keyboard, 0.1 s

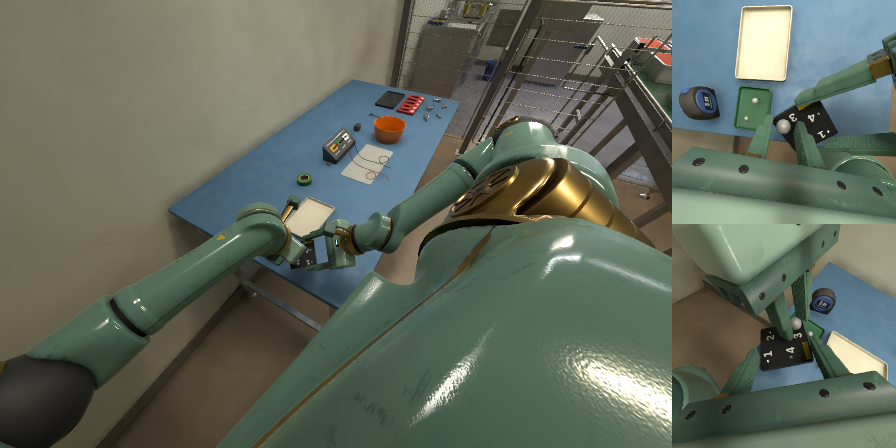R -69 500 311, -80 59 13, -15 -41 90, 70. L -115 492 323, 7 90 43, 78 22 -58, 30. Camera 606, 0 78 63, 100 0 0

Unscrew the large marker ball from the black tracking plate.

R> x10 L> f1 w1 x30
